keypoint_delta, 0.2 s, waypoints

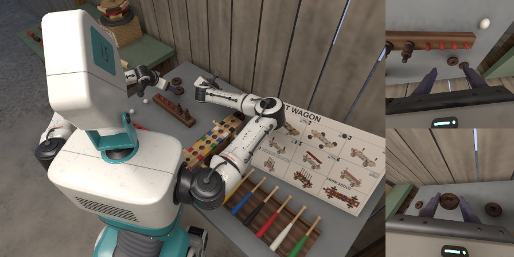R 36 817 957, 21 55 81, 71 48 -51, 60. L -200 871 1024, 29 79 54, -83 -7 55, 83. Base. Camera 987, -7 76 64, 100 9 0

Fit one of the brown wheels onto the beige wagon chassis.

R515491470521513490490512488 L531533526505493508508489513 B500500500
